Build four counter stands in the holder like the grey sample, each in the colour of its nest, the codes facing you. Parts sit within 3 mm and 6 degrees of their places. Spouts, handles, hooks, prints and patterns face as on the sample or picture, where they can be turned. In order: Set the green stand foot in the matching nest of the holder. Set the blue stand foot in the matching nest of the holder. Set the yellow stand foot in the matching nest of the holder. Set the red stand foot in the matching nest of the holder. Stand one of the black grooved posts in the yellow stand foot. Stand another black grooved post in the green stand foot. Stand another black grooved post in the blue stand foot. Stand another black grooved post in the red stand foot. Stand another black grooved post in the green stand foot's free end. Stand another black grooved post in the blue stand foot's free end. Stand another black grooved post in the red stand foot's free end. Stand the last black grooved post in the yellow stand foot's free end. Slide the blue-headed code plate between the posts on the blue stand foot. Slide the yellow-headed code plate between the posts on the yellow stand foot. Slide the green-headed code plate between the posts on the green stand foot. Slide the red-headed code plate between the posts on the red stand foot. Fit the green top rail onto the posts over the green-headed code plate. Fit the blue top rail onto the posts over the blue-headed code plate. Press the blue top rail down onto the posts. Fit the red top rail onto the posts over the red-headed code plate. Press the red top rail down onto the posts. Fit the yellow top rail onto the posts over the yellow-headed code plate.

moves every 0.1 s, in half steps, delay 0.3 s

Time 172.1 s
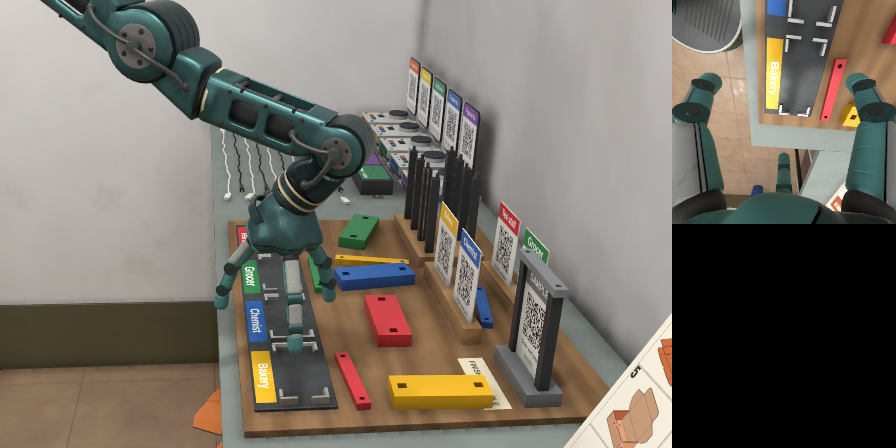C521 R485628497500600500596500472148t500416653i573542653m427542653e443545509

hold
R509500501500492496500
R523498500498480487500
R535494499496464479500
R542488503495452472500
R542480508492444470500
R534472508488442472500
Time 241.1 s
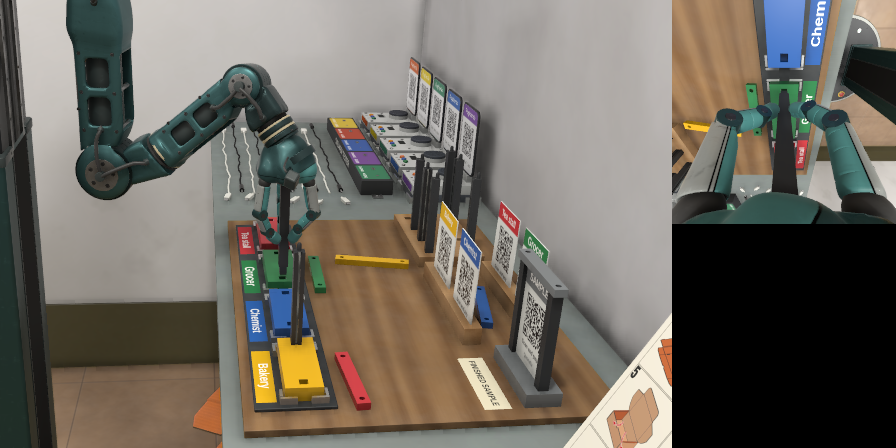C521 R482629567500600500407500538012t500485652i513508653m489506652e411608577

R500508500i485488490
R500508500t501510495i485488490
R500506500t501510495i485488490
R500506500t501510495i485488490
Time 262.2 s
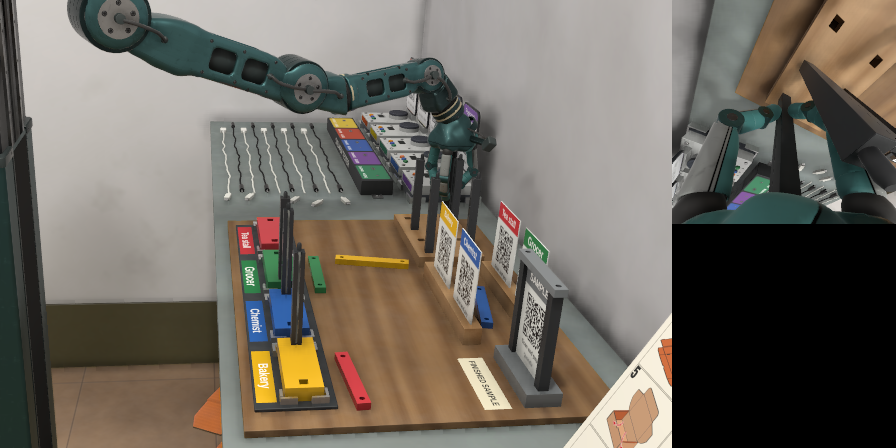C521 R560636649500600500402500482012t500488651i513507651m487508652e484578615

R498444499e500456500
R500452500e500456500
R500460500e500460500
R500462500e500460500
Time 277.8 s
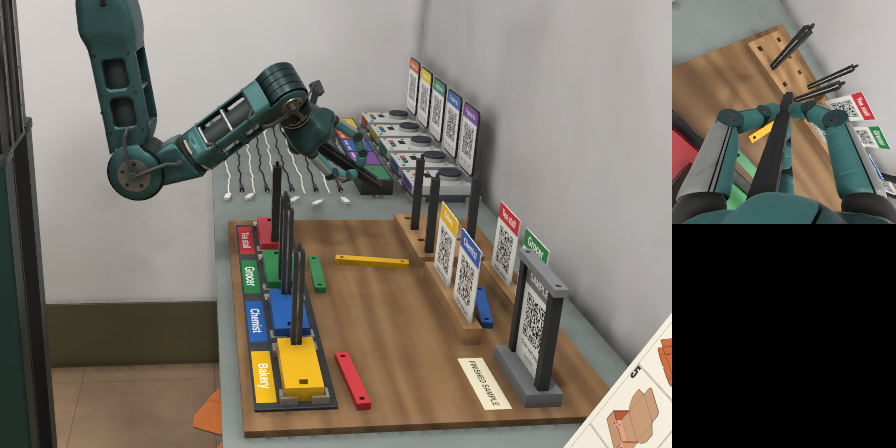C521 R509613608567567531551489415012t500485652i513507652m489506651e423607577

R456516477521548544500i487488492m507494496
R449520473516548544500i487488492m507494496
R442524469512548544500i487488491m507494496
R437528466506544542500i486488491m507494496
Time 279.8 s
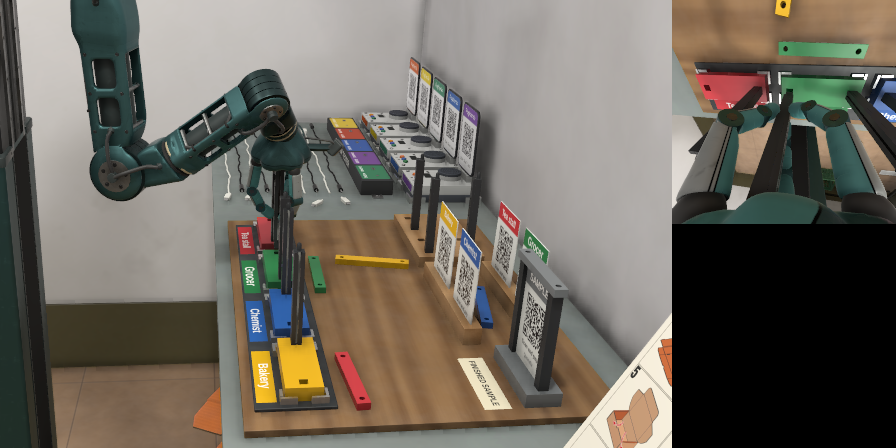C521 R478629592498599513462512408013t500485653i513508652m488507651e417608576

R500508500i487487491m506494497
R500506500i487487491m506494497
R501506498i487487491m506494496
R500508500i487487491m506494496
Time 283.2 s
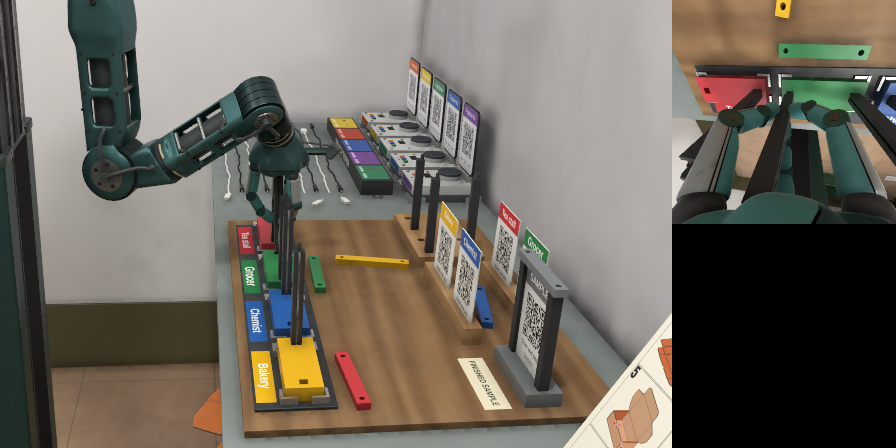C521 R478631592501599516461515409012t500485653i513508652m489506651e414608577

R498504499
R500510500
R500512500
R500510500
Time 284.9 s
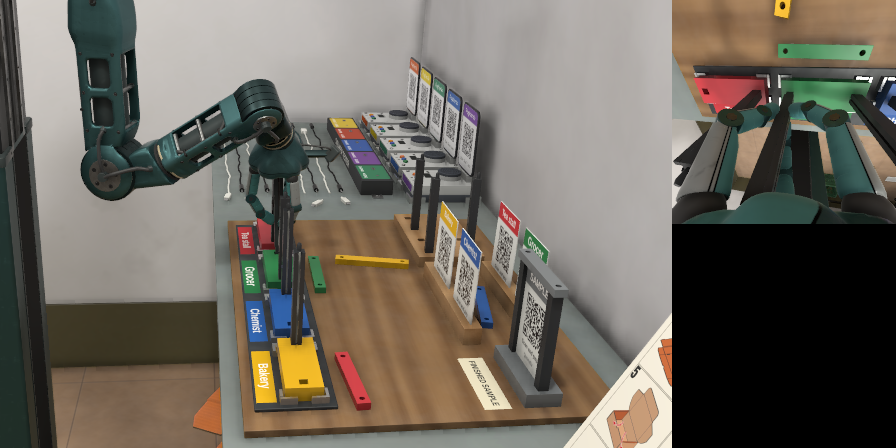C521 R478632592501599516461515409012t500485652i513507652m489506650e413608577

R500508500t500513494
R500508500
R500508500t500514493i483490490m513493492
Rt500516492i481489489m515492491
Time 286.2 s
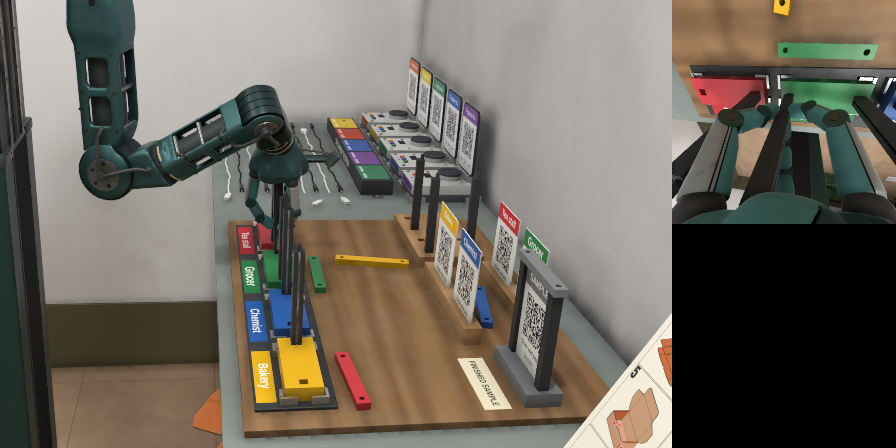C521 R478634592500599516461515409012t500485653i513507651m489506650e413608577

R500528500
R500532500498500503500
R500534500
hold
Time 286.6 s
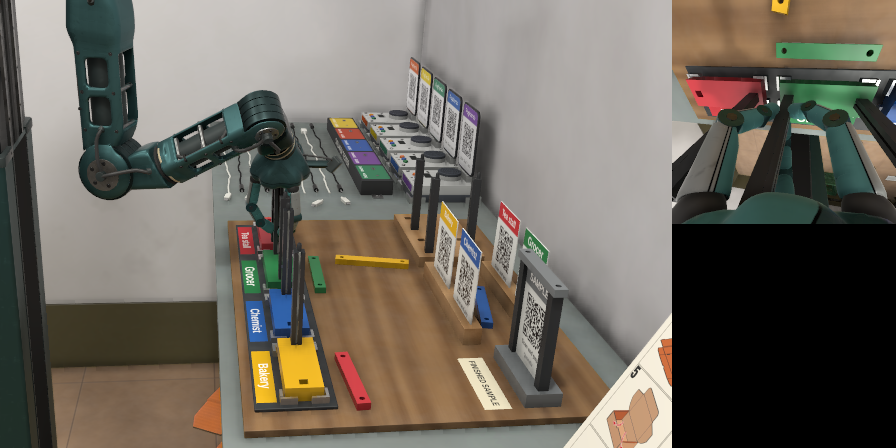C521 R478636592499599516461514409011t500485652i512507651m489506650e413608577

hold
R498522499499500502500t500509496i490494495m508495496
R498512499t500499500i499500500m501500500
R500506500i501500500m499500500
R500502500t500499500i501501500m499501500
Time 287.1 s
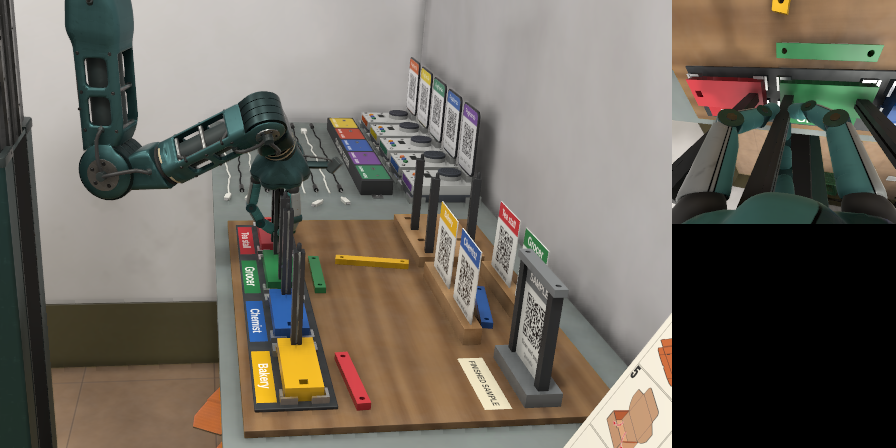C521 R478636592498599517461515409011t500485652i512507651m489506650e413608577

R500502500500500500500t500499500i501501500m498501500
R500502500t500498500i502501500m498501500
Rt500490499i508505500m491505500
R500500500t500483499i515509501m486508502
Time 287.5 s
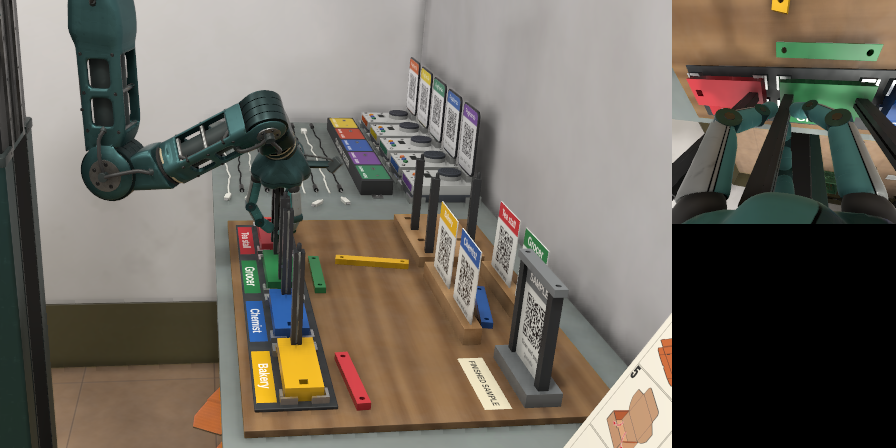C521 R478636592498599517461514409016t500483653i514508651m488507650e413608577

R500498500m485508502
R501494498t500492500
R504482489
R509472475t500502500i497498500m503498500
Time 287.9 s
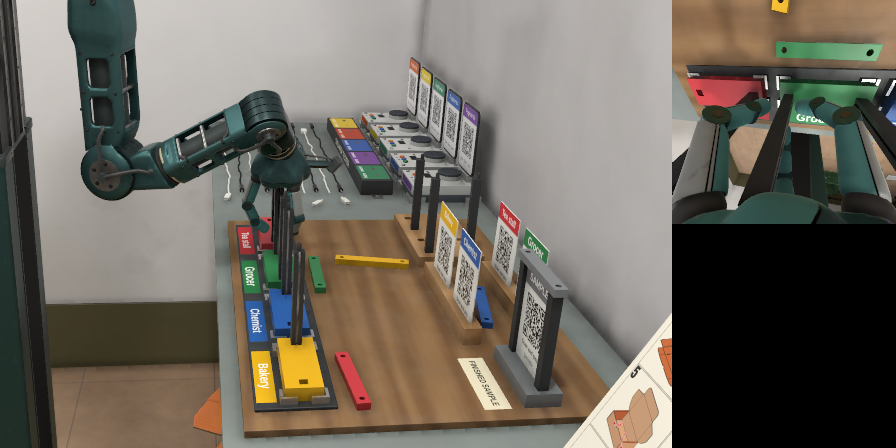C521 R478636592498599517461515409039t500470652i524514652m478513651e413608577

R522472466t500504500
R538480466t500504500
R567490488t500504500i496498500m503498500
R594498513t500504500
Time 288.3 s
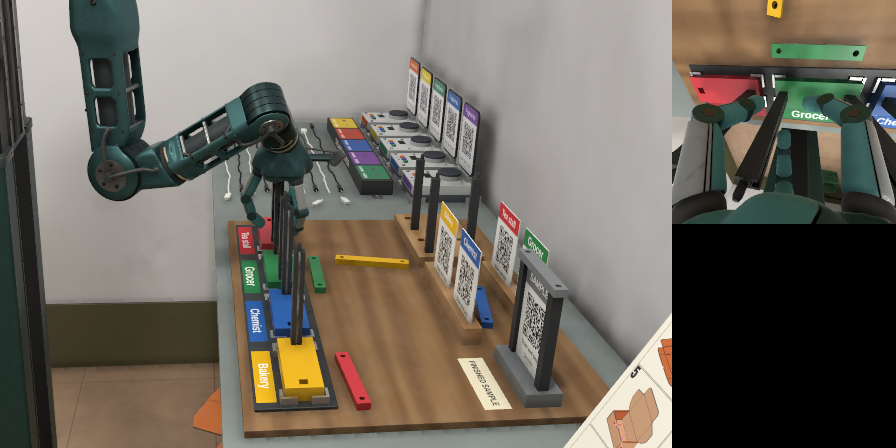C521 R480631589498599517461515409049t500466652i528516652m473516652e416608576

R609504535497502501500t500503499i495497498m505497498
R613508549494504499500t500501500i499499500m501500500
R613510553490508497500t500503500i496498499m504498499
R613510553488510497500t500507498i491495497m509495497
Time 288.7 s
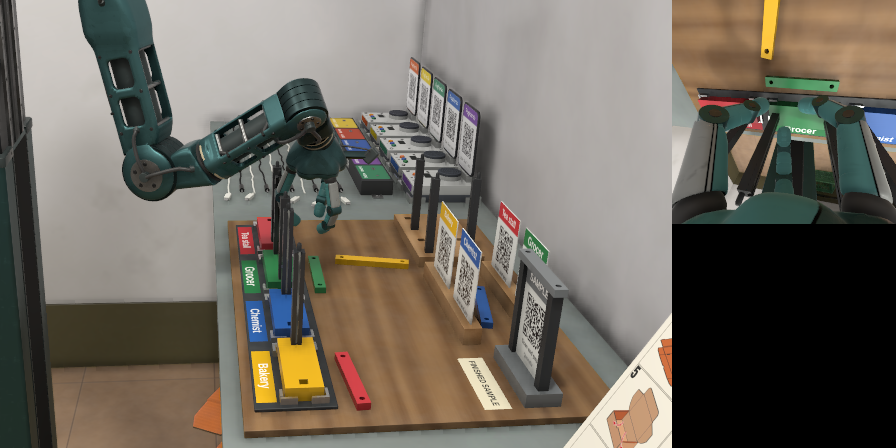C521 R496629588497599517461514409039t500472652i524514652m477514652e431606573

R614508551485512498500t500500501i499500500m500500501
R615508545484512496500t500498501i504502502m496502502
R607506534487510495500
R594506522490506497500
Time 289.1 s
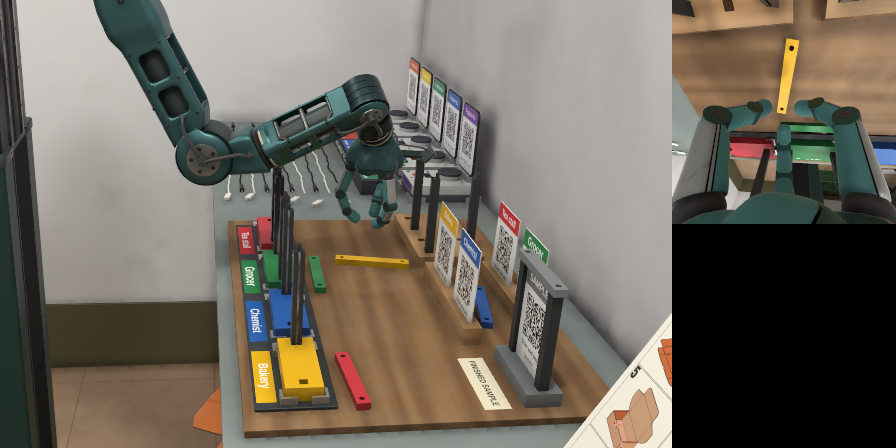C521 R521631598497600509456507411026t500477651i518510650m483510650e450599576

R568510509495504497500i501501500m498501500
R541512501
R519510499
hold
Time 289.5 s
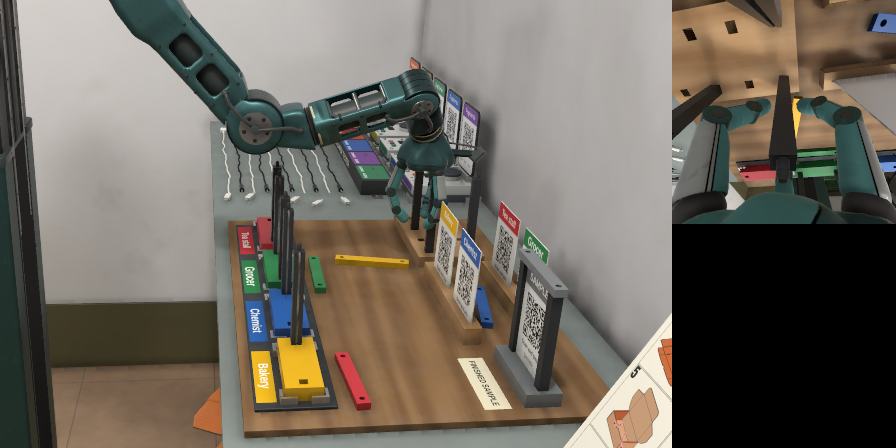C521 R543633605498600500450499413036t500473652i523513653m477513653e468588582

hold
hold
R501504498501500498500t500505500i496498500m505497500
R501508498
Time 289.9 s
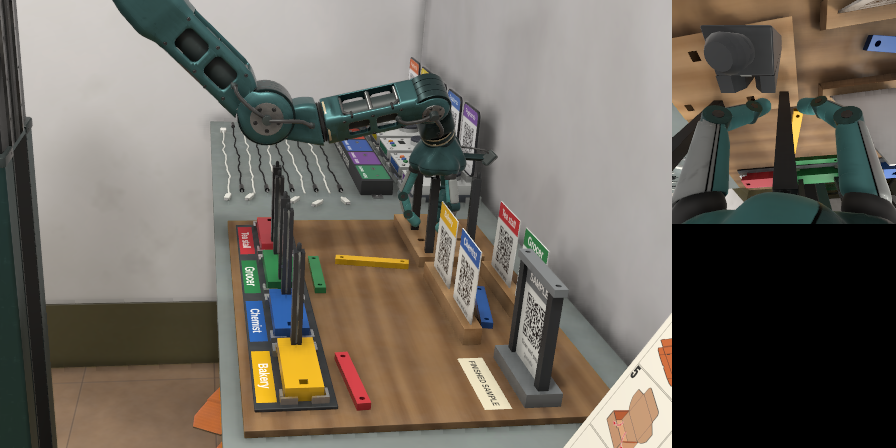C521 R546634605499600500450500414037t500473652i523513652m477514653e473584583

R500508500501500498500t500505500i496498500
R500508500t500507500i494497500m506497500
R500508500t500505500i491495500
Rt500505500i496497500m505497500
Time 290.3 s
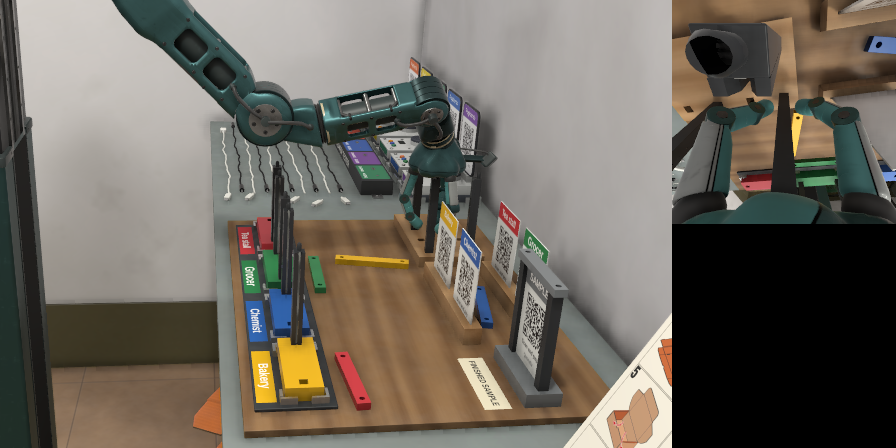C521 R547635604500600500450500414029t500478652i520512652m480511653e472584583

Rt500505500i495497500m505497500
Rt500503499i496498498m503498498
Rt500508496i488493494m510494494
R498504499t500513492i481489488m517490489
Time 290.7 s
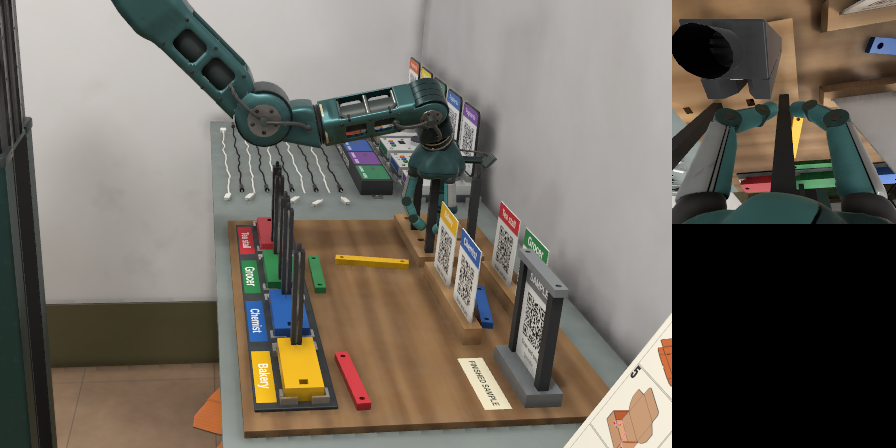C521 R547636605501600500450501414017t500483653i515508653m486508653e472584583

R498492499t500515491i479488486m518490488
R498476499t500515492m517490489
R498460499t500510495i486492492m510494494
R496446495500502500500
R487430479500508500500
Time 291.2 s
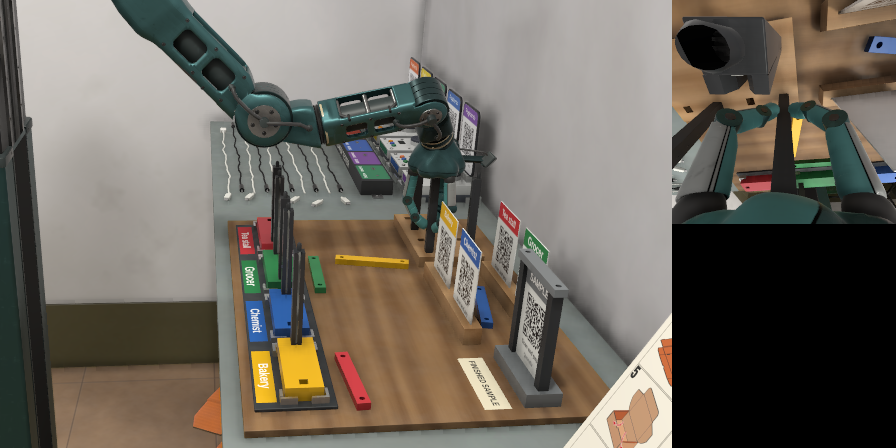C521 R547635604501600500450501414012t500485652i513507652m489507651e472585583

R473420459500516500500
R455428437499528502500t500511495i485491491m511494494
R441444418501540503500t500513493i483490489m513492492
R434464407501550503500t500514493i481489488m515491491
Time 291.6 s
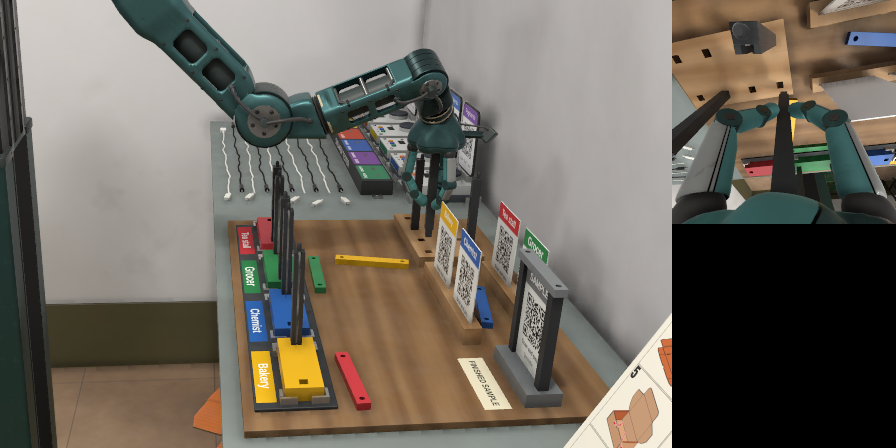C521 R544622601501600500446501416013t500484652i513508652m488507651e472584582

R430476402499558502500t500515492i480488487m516491490
R428486401499562497500
R427494403501564491500
R427502407500562479500
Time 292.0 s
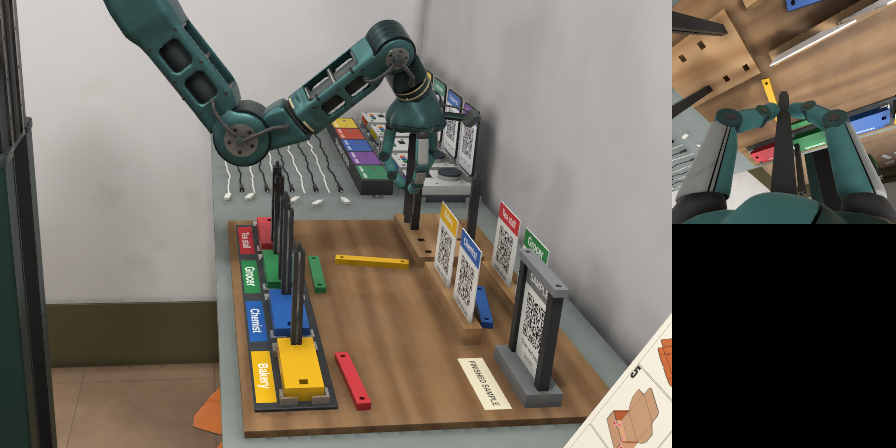C521 R532611583501600501423501437012t500485652i513507652m489507651e465591575

R427508410498560471500
R425514411498558471500
R425520411500556477500
R426526409501550491500
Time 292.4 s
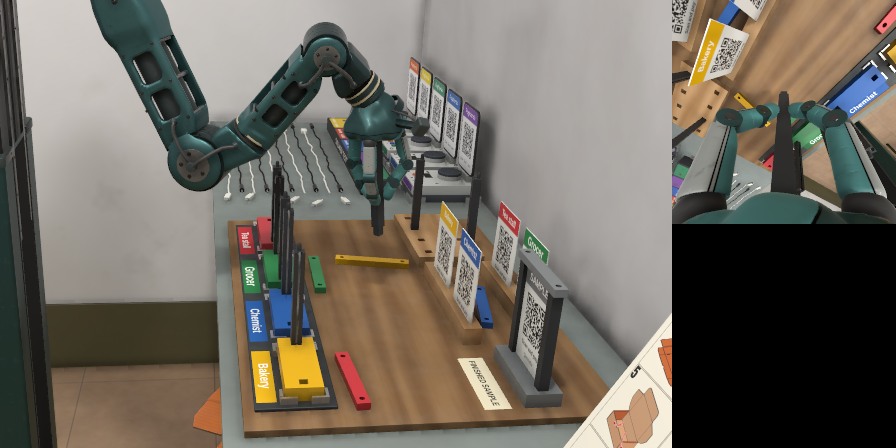C521 R516610563513599499403512478012t500485652i513507652m489506651e449600570

R427530410500540504500i481487487
R434538414502534513500i481487487
R443544423505530515500i481487487
R457544446510522522500i481487487
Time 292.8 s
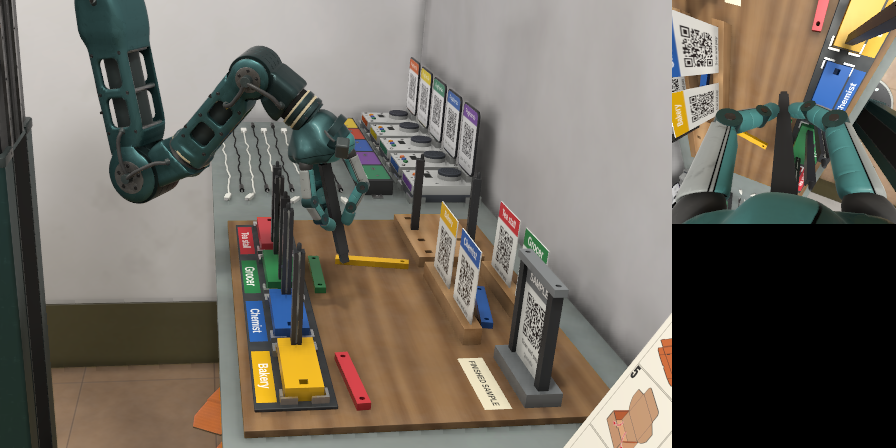C521 R500614543524597492405525517012t500485652i513507652m489506651e427607571

R475542467515514530500i481487487
R491538483512506523500i481487487m515491491
R500532493506502513500t500514493i483488488m513492492
R500518500t500512494i485489490m511494494
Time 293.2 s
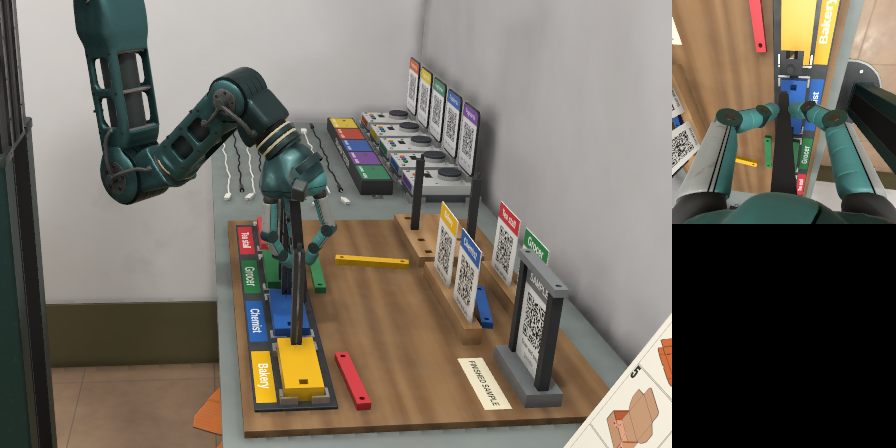C521 R488623529509600495407510537012t500485652i513507652m489506651e423607570

Rt500511495i487490491m509495495
R499500502i487490491
Ri487490491
Ri487490491
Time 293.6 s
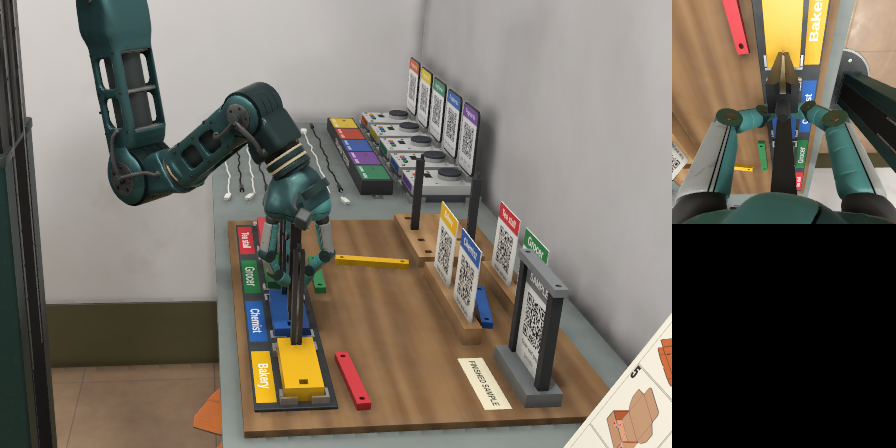C521 R487629527500600500408500539013t500485652i513507652m489507652e426606567

Ri486489491
R500500500i486489491
R500502500i487489491
R500506500i487489491
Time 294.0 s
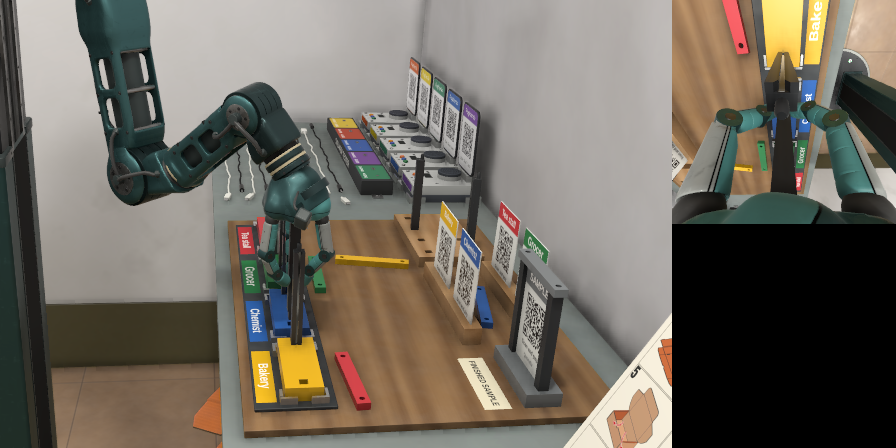C521 R487629527500600500408500539013t500485652i513508652m488507652e426606568

R500508500i487489491
R501508498i487489491
R500506500i487489491
R500506500i487489491
R500506500i487489491
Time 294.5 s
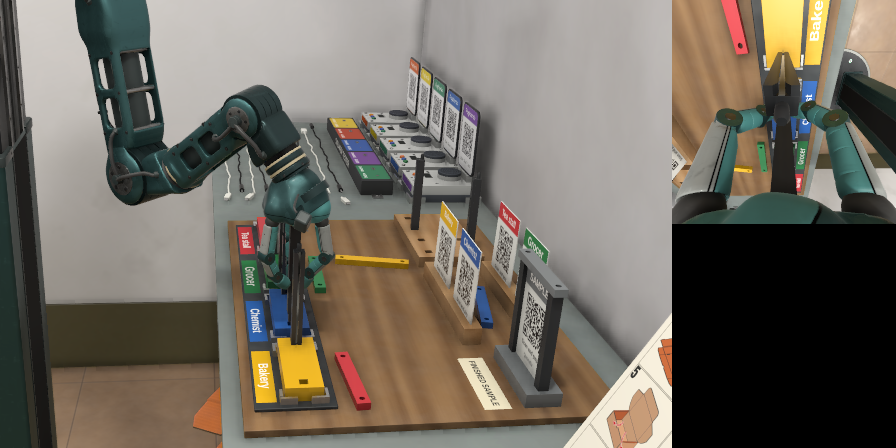C521 R487630528500600500408500539013t500484652i513508652m488507652e426606568

R500508500i487489491
R500508500i487489491
Rt501513493i485488489m511493493
Rt501514492i483486488m513492492
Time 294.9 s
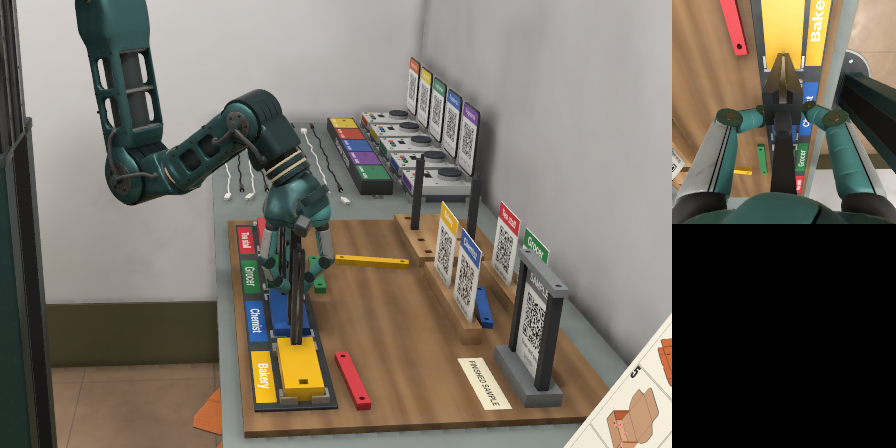C521 R487631527500600500408500539013t500485652i513508652m488507652e425606568

R500506500t501516492i481485487m515491491
Rt501515492i481485487
Rt501515492i481485487
Rt501515492i481485487
R500512500t501515492i481485487
R500520500t501515492i481485487
R499522502t501515492i481485487
R499526502t501515492i481485487
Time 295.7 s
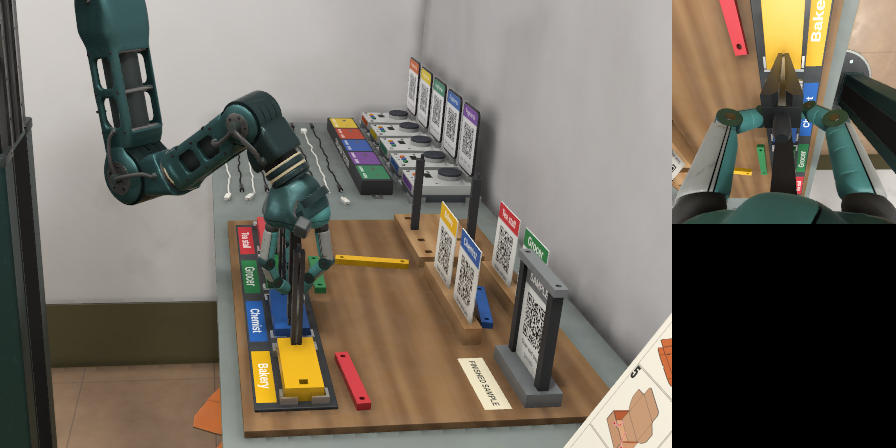C521 R487632527500600500408500539012t500485652i513507652m489507651e425606568

R500530500501500503500i481485486m514492491
R500532500t500514492i480489487m517490488
R500532500502500504500
R497534501
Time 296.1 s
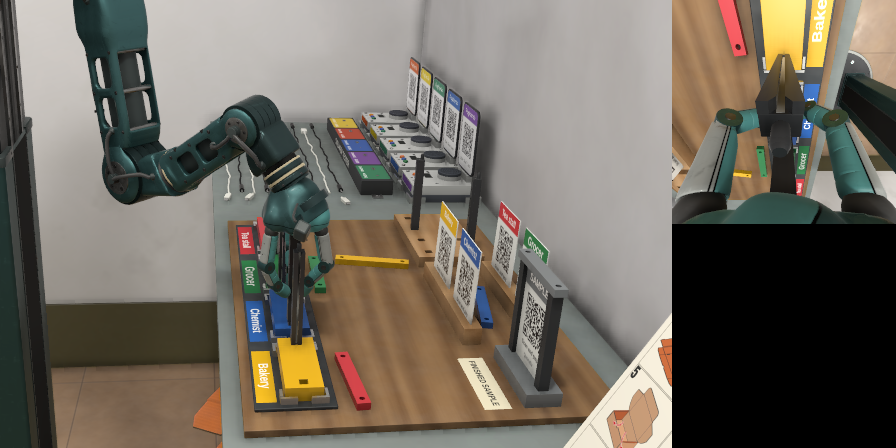C521 R487633527501600499408501539012t500485652i513507652m489507651e424607569

hold
hold
R500534500
hold
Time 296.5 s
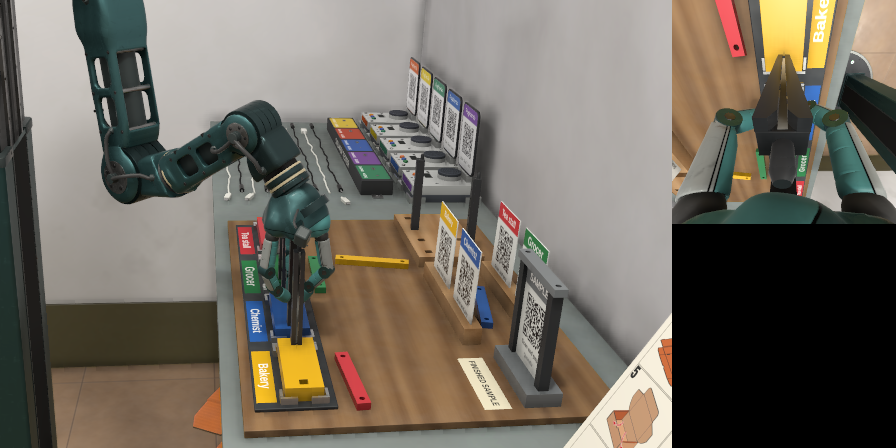C521 R488635527500600499408501538012t500485651i513507652m489506651e424607569

R499532502t500511495i485491491m513493492
R500524500t500504499i495497498m505497498
R500514500501500503500t500499500i501500500m499500500
R500506500502500501500
R500502500t500498499i501501499m499501499
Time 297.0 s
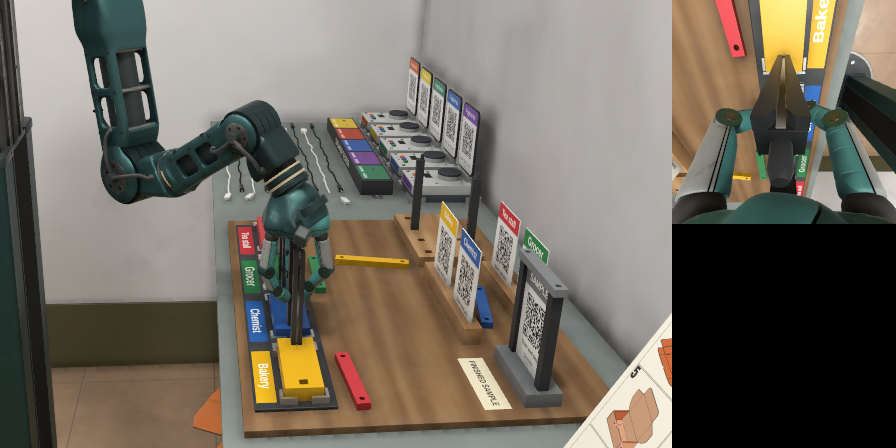C521 R487635527501600499408501538012t500485651i513507652m489506651e424607569

R498500499500500500500t500498499i501501499m498501499
Rt500494500i505503500m494503500
Rt500491501i509505500m491505501
Rt500493501i507504501
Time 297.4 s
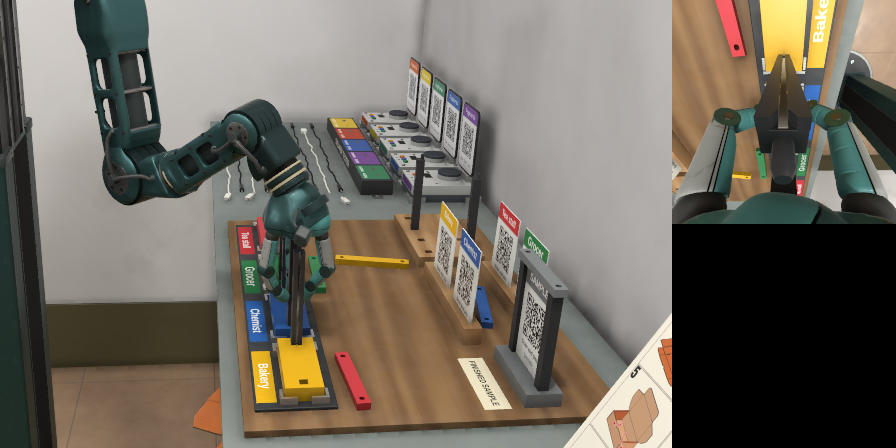C521 R488635527500600500408500538017t500483652i515509652m487508651e424607569

R502500501
R502494501
R500472500496500495500t500499500m498501500
R499448502494498490500t500497500i503502500m497502500
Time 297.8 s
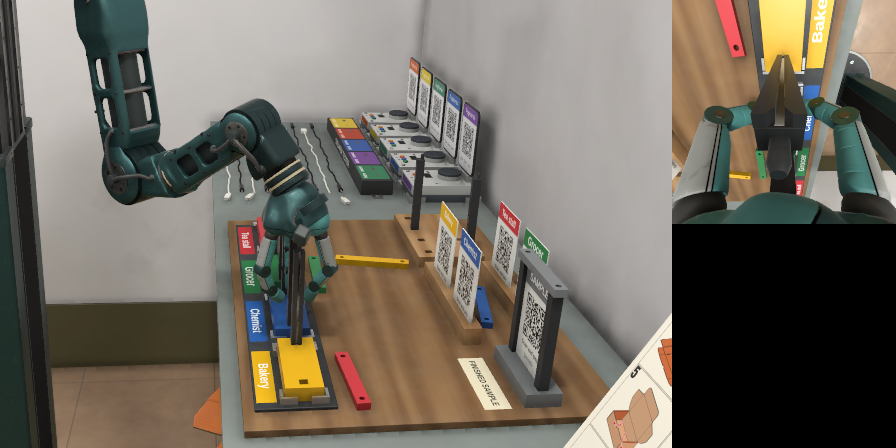C521 R487634527500600500408500538033t500475652i522513652m479512652e424607569

R499418502492496486500t500492500i507504500m493504500
R499394502490492485500
R504392509487490483500
R515404518486486480500
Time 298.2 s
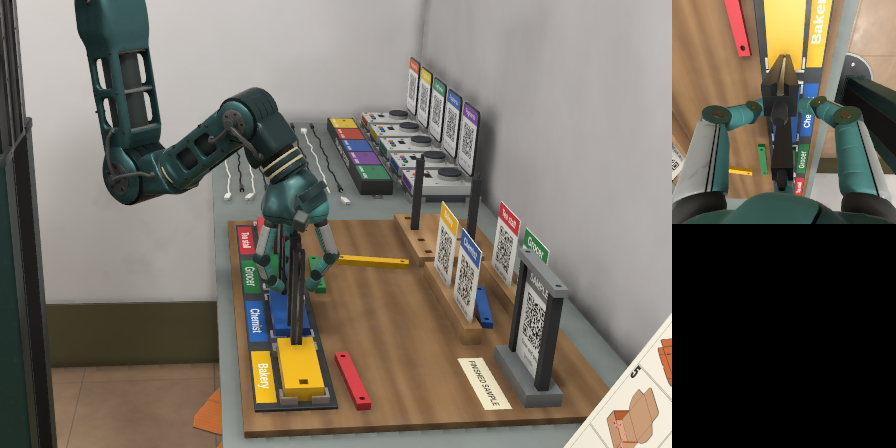C521 R488628527504600497408505538038t500473652i523513653m477513652e424607569

R534428533489482482500
R553454551494480490500
R571482569500474496500
R582504577502470501500
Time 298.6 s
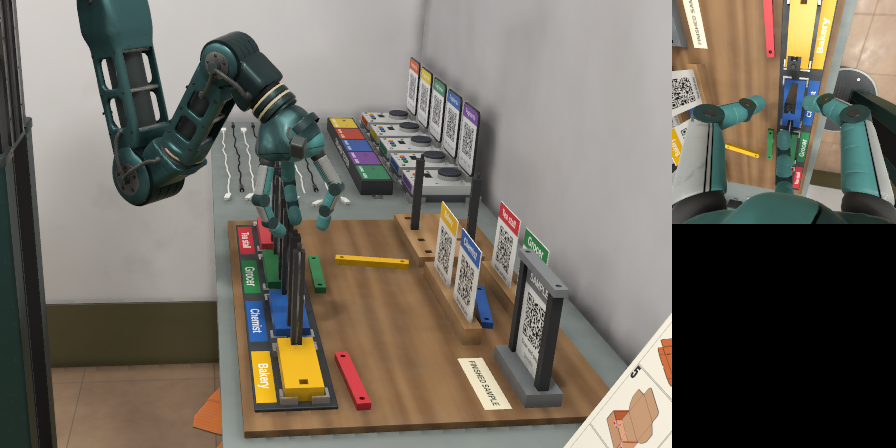C521 R489606529518598488407521529051t500466652i529517653m471517652e430605565

R589518579504470509500
R590522580506468517500
R589524581506468522500
R588526580505468524500
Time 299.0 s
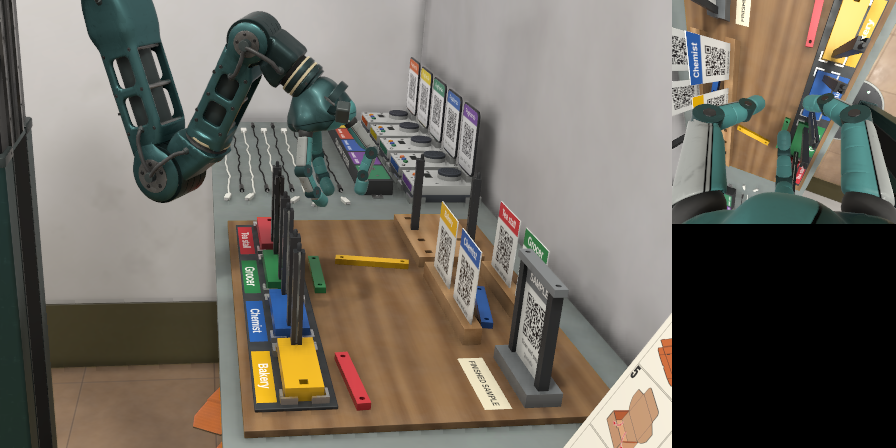C521 R504601543524597490404525511052t500466652i530517653m471517652e438603566

R588524580503468523500
R588524580502468517500
R588524580501468510500
R588524580501470505500
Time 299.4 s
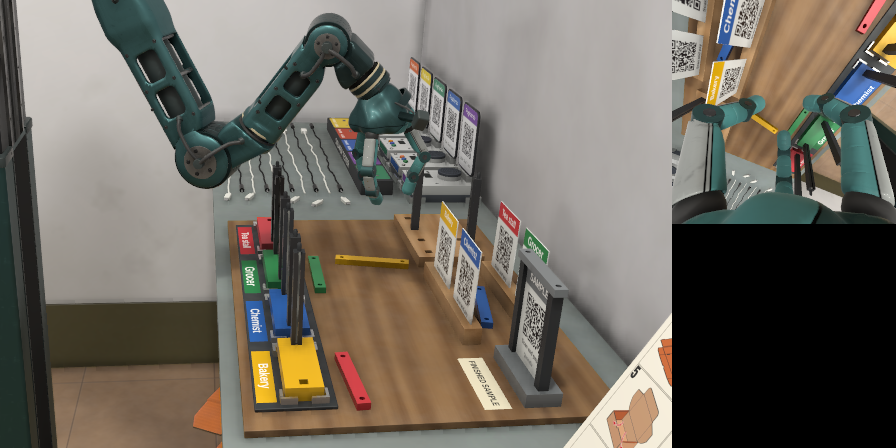C521 R523606561509600498401509488052t500466652i530517653m471517652e454597569

R586524579502474501500
R585526577501478498500
R578528573501482498500
R571530569501488498500
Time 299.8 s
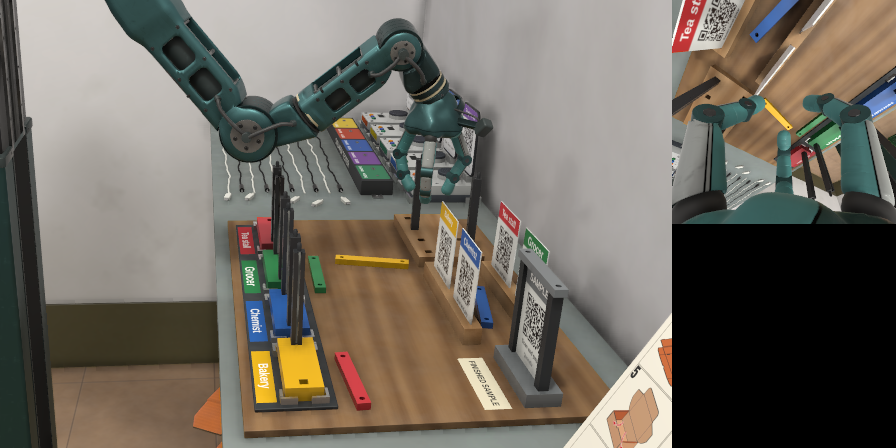C521 R542611578499600499406499465052t500466652i530517653m471517652e469587575

R559538562500492496500
R545548554
R528560544501498498500
R514568536
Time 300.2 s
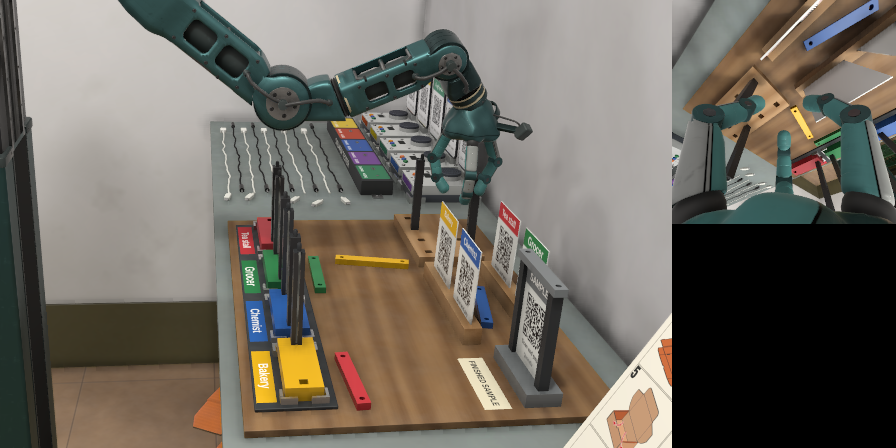C521 R559617595498600500412498453052t500466652i530517653m471517652e480575582

R503560523
R496544511
R496522502
hold
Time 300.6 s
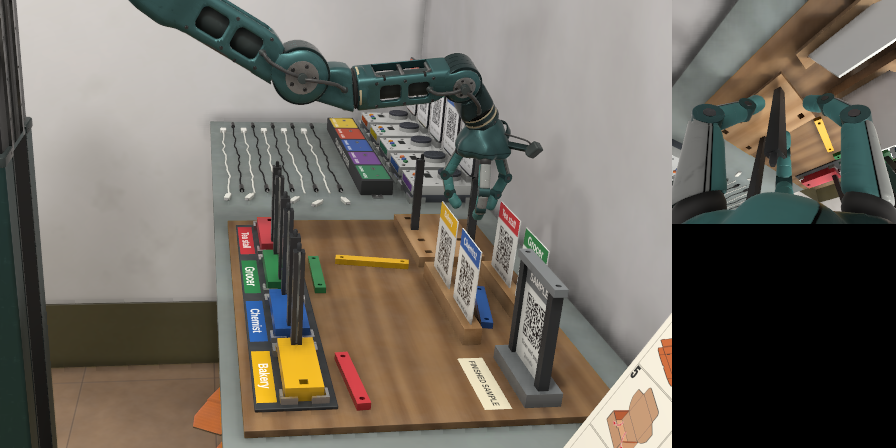C521 R566629606499600500413499450052t500466652i530517653m471517652e486567588

hold
hold
hold
R500504500t500505501i495497500m504498501
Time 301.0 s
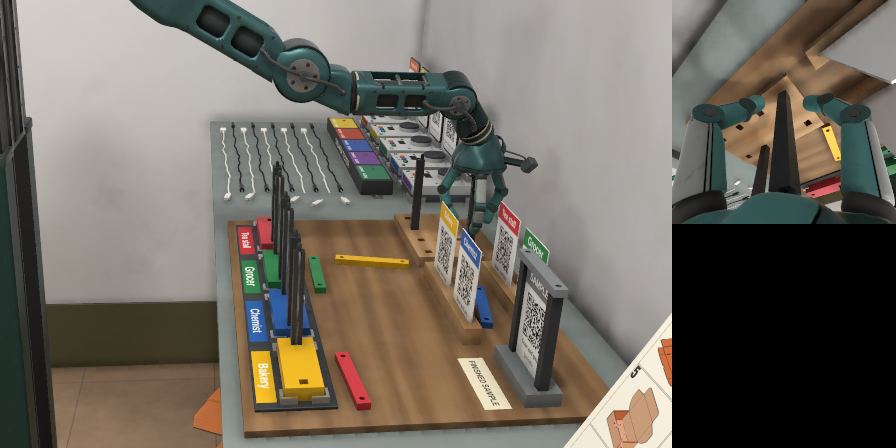C521 R565634607500600500413500451052t500466652i530517653m471517652e485567588

R501506498501502498500t500511500i490494500m509495500
R501508498t500512500i489494500m510494500
R500508500t500513500i489494500m511494500
R500506500t500512500i489494500m510494500
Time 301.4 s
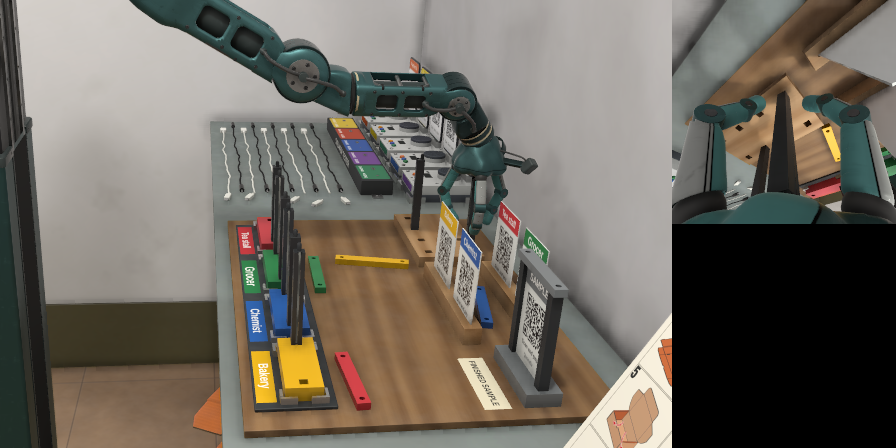C521 R565635607500600500413500451048t500468653i528516653m472516653e485567588

R500506500t500505500i498499499m505497500
Rt500505498i492495497m507496497
Rt500510495i487493493m512493493
Rt500515491i481489488m519489488
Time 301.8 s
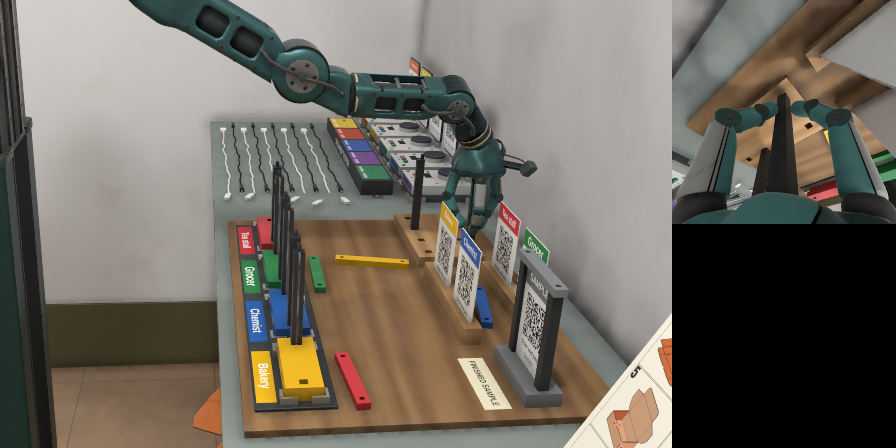C521 R565636607501600501413501451018t500484653i515509653m484509653e485567588

Rt500515492i483490489
Ri484491490
hold
hold
R499500502e502492501
